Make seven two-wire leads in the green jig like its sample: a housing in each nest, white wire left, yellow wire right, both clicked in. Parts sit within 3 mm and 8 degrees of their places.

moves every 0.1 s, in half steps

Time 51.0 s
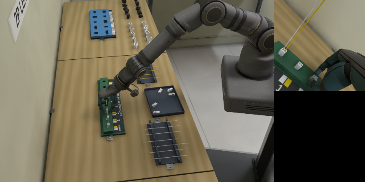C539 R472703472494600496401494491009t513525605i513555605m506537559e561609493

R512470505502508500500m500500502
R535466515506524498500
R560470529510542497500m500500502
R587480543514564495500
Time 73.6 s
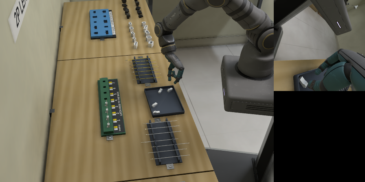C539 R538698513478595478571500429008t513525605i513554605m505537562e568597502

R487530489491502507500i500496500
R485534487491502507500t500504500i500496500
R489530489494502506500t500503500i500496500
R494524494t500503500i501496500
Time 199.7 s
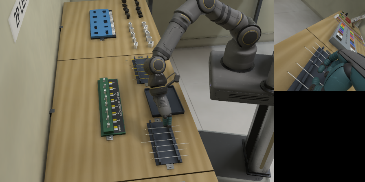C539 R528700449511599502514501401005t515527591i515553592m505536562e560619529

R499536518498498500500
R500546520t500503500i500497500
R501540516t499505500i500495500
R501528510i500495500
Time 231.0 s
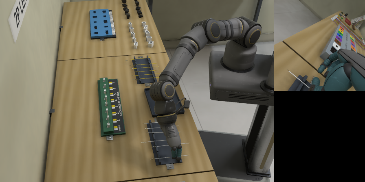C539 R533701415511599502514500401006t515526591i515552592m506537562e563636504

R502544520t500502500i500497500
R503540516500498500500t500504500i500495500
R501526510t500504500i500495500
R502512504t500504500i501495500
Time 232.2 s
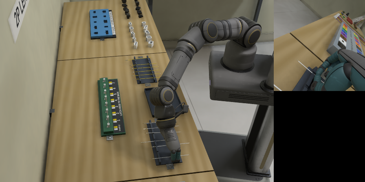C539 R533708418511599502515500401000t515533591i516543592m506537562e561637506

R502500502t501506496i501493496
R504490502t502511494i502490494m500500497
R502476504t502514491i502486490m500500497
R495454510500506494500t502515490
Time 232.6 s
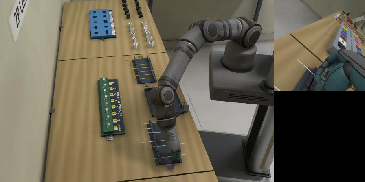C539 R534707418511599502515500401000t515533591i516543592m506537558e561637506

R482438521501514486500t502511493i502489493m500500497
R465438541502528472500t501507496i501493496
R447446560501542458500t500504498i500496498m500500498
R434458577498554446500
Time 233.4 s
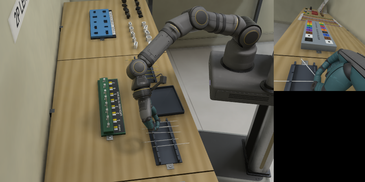C539 R519692436551584483470500405000t514533591i516542592m506537556e554632524

R428472595473564442500
R430472595466564445500
R432474597460562449500
R432474597456564452500
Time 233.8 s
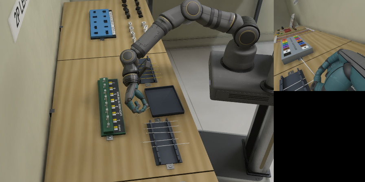C539 R507687450563558449436501423000t514533591i516542592m506537556e551633542

R434476595451564458500
R433476591449564462500
R431478585444564467500
R418482572444562473500m500500501
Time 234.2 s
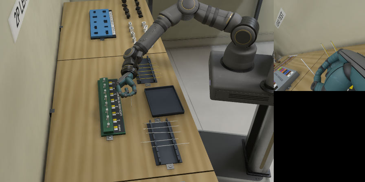C539 R494681467544518412410502456000t514533591i516542592m506537556e553640562

R410486553447556480500e506598555
R410494527459544487500e493588509
R417502503471530492500m500500501
R439504489
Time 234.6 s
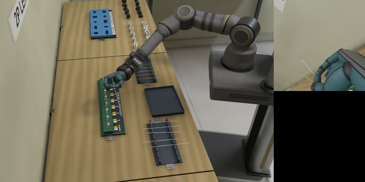C539 R478678473518490402402503482000t514533591i516542592m506537557e552654568

R459504483492508497500m499500501
hold
R493500493
hold
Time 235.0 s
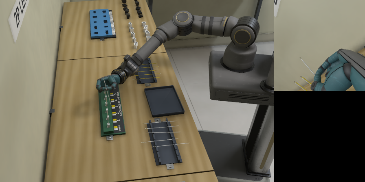C539 R472679471514487402401503485000t514533591i516542592m505537557e551657563

hold
hold
R500500502504500506500t501504497
R500502502505500512500
R498504502509500519500
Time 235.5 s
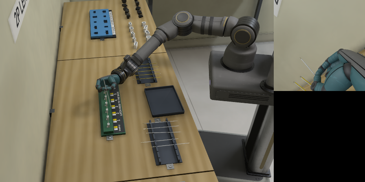C539 R472679471514489402401501485000t515533591i516542592m505537557e550657563

R498504502510500523500
R498504502510500521500
R500504502509500517500
R500502502505500510500
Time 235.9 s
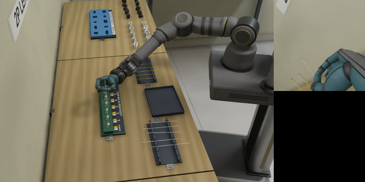C539 R472680471515495401402491485000t515533591i516542592m505537557e550658562

hold
hold
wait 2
R498500496500500502500
R497500492
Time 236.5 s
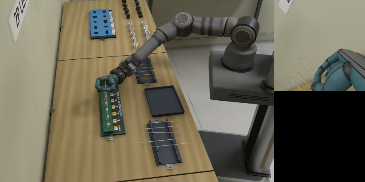C539 R472680471515498401402488485000t515533591i516542592m505537557e550658561

R497504492
R498504496
R500506500
R500506502
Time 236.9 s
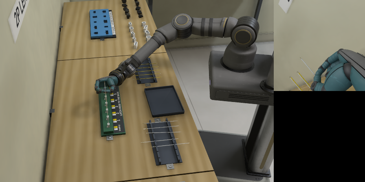C539 R471681470515498401402487485000t515533591i516542592m505537557e550659560

R500508502
R500508500
R500506500
hold
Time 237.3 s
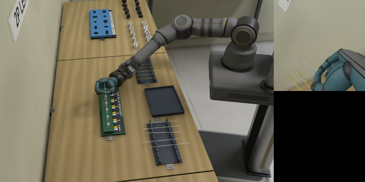C539 R471683470515498401402487485000t515533591i516542592m505537557e550660560

hold
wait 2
R500504502
R500510502
R502516500
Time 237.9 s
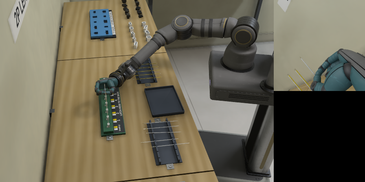C539 R471683470515498401402487485000t515533590i516542592m505537557e550661559

R502520500m500500499
R500520502
R500516502m501500500
R500512502m500500501
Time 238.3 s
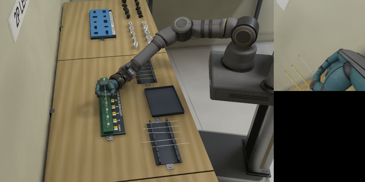C539 R471686470515498401402487485000t517533590i516542592m505537557e550662558

R500508500t498504498
Rm500500501
Rm500500501
hold
hold
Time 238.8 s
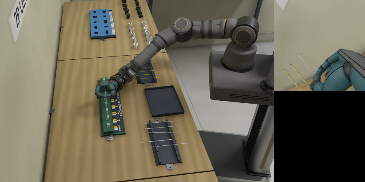C539 R471687470515498401402487485000t516533591i516542592m505536558e550663558

Rt499502499i500498499
R500500502t501500500i500499500
Rt500499500i500501500
Rt500498500i500502500
Rt499497500i499503501
Rt499493500i499509500m500500501
R502494500498500496500t499494500i499509500m500500502
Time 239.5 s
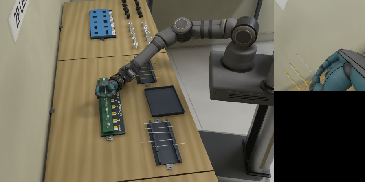C539 R471687470515498401402487485000t516529591i516546592m505536559e550663558

R502492500495500490500t499497500
R502488500491500481500m500500502
R502488500488500477500t499500500m500500502
R502488500488500477500m500500502
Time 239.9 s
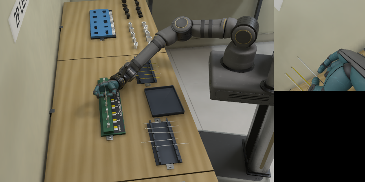C539 R471686470515493401401493485005t515526591i515552592m505536561e550662559

R502490500489500481500
hold
hold
hold
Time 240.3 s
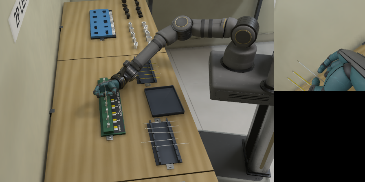C539 R471684470514487402401502485006t515526591i515553592m505536562e550661560

Rt500503500i500497500
Rt500505500i501495500
Ri501495500
Rt500503500i501494500
Rt500503500i500495500
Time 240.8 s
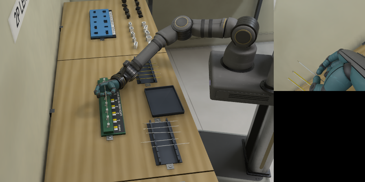C539 R471684470514486402401502485000t515531591i516547592m505536562e550661560

Ri500495499
Rt500504500
Rt500504500
Rt500500499
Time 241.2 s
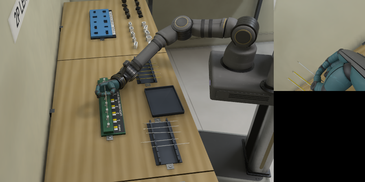C539 R471684470514486402401502485000t515534591i516543592m505536562e550661560

Rt501501498i501497498m500500499
Rt501502497i501496497m500500497
Rt501503498i501496498
Rt500504498m500500497
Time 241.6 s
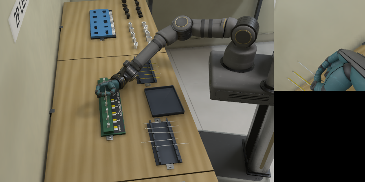C539 R471684470514487402401502485000t515533590i516543591m505536560e550661560

Rm500500497
Ri500496498
Rm500500497
hold
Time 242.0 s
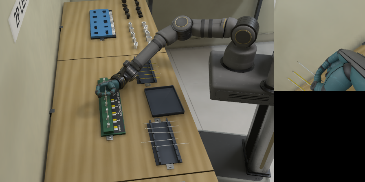C539 R471684470514486402401502485000t515533590i516542592m506536556e550661560

Rt501506497i501495497m500500498
R502504502t501508495i502493495m500501499
R502508502t501509495i502492495
R500514502t501510495i502491494
R500518502500500498500t501510494
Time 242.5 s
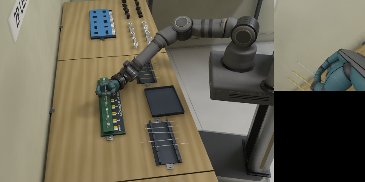C539 R472684470514486402401502485000t515533590i516542591m506537555e550662560

Rt501511494
Rt501511493i502490493
R500508500
Rt501513492i502489492
hold
Ri502488491m500500499
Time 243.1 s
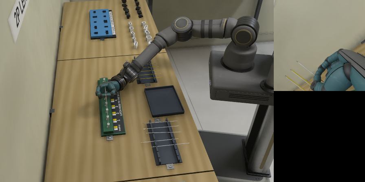C539 R472686470514486402401503485000t515534590i516542592m506537554e550663559

R500508502t502514491i503487490
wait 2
R500504502t501508495i502493495
R500500500t501500500i501500500
Rt500499500i500501500
R500500504t500498500i500502500
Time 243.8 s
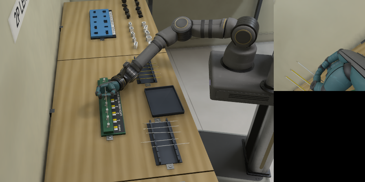C539 R472686469514486402401503485000t516533590i516543592m506537554e550662559

R503498518t500497500i500503500
R505496535504496502500t499494500i499507500m500500503
R513496559514486505500t500494500i499509500m500500505
R522498580527472508500t500496500m500500505
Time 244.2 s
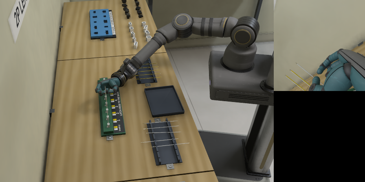C539 R473686476518491402402502481004t515527590i515551592m506537557e551660562

R534504599541454513500i499503500m500500505
R543508610553442520500t499500500m500499504
R551510612560434527500
R553512613562430533500
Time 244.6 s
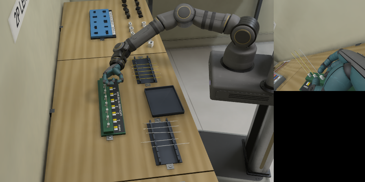C539 R481688494547523415413501451005t514527590i515552592m506536562e551648563

R555512611557430541500
R555512611552430546500
R560512609546430552500
R562514609542430555500
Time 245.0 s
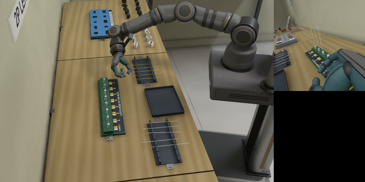C539 R492692514563560451438500421005t514527590i515552592m506536562e551644561

R564514609535430559500
R563516611531430561500
R565514612525430564500
R567516612517430566500
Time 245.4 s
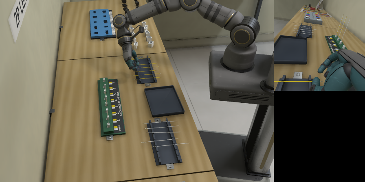C539 R501696531552584483469500405005t514527590i515552592m506536562e556633566

R567516612511430567500
R564518605505434565500
R551514584500446552500
R535510559497462536500
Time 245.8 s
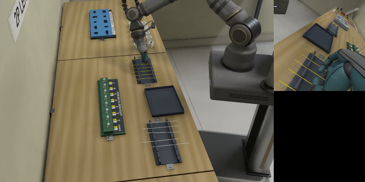C539 R511699551517599501509500400005t514527590i515552592m506536562e567621574

R519506534499478518500
R509502515499490508500
R502500504
hold
hold
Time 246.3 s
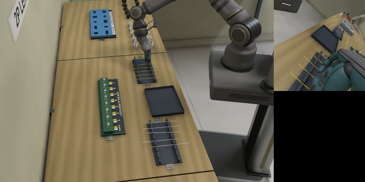C539 R513700554511599502516500401005t514527590i515552592m506536562e570619576

hold
hold
R500500500
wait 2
R500510504
R497522508500502500500
R497540514
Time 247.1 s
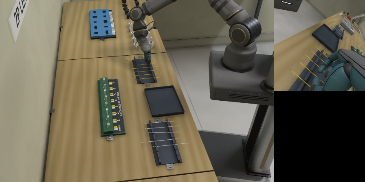C539 R513702554511599502516500401005t514527590i515552592m506536562e570620577

R497548516t500503500i500497500
R497542514t500505500i500495500
R497528508
Rt500503500i500495500
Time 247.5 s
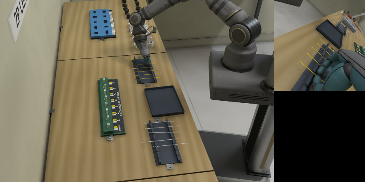C539 R512709556511599502515500401000t514531590i515548592m506536562e568624578

R500504500t500502500i500495500
Rt500503500i500495500
Rt500503500i500496500
Rt500502500i500499500
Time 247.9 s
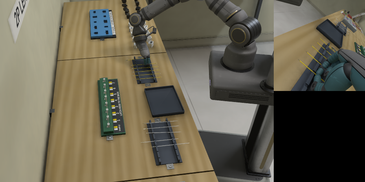C539 R512709556511599502515500401000t514533591i516544593m506536562e568625578

Rt501501498i501498498
Rt501503497i501496496m500500498
Rm500500497
Rt500502499i500497499
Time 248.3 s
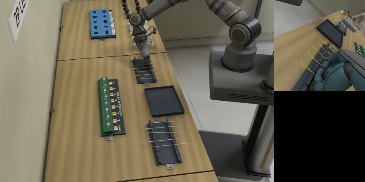C539 R512709556511599502515500401000t515534589i516542590m506536560e568624578

R500498500m500500497
R500488500
R498476500500502500500t500503499m500501499
R495456492500506494500
